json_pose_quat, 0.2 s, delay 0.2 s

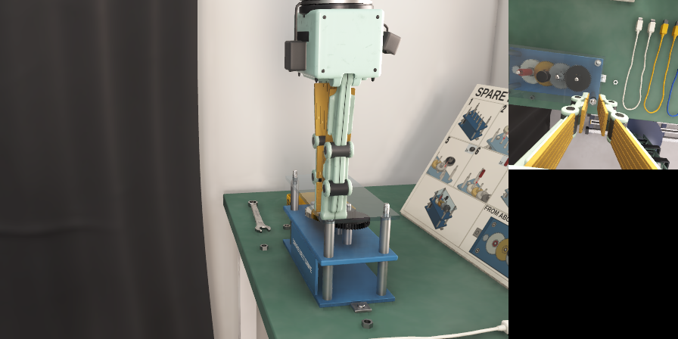R 508 -568 154, 0 0 -100, -100 3 0, 20. Base. Camera -143 -348 370, 95 -17 -25, -18 -98 0
{"arm": {"position": [0.508, -0.568, 0.154], "rotation": [0.001, 0.697, -0.718, 0.001], "gripper": 0.020}, "base": [0.000, 0.000, 0.000]}

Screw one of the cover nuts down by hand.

{"arm": {"rotation": [0.001, 0.898, -0.441, 0.002]}}
